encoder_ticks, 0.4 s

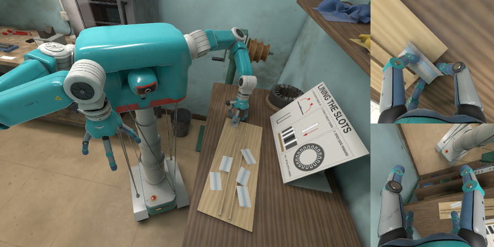R joints 83 43 -53 107 97 -107 -8, 401 -124 1185, 0 0 -100, 0 100 0, 126, tips 0 -73 123, 72 0 123, 0 72 123, -72 0 123. L joints -56 67 20 130 -112 61 -119, 157 487 914, 14 -12 -98, -66 -75 0, 29, tips 0 19 122, 41 0 122, 0 -23 124, -99 0 106. Torso joints 558. Base. Camera 767 -35 1605, -66 24 -71, 31 95 3
2998,2535,1442,3262,3152,827,1954,126,0,-73,123,72,0,123,0,72,123,-72,0,123,1416,2816,2279,3525,776,2742,689,29,0,19,122,41,0,122,0,-23,124,-99,0,106,558,0,0,2048

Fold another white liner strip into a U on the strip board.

2998,2534,1442,3261,3152,827,1953,126,0,-73,123,72,0,123,0,72,123,-72,0,123,1423,2820,2269,3523,768,2748,699,27,0,22,124,42,1,123,0,-18,123,-98,0,106,558,0,0,2048
